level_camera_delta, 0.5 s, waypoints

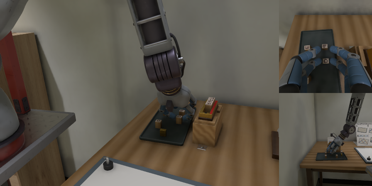R 112 326 682, 26 77 58, 91 0 -41, 22, tips 18 -19 146, 18 19 147, -18 19 146, -18 -19 146. Base. Camera 1148, -2 35 94, 100 6 0

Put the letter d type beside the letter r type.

R499500501500500500486t500507500i500492499m500495500r500506500 B500500500
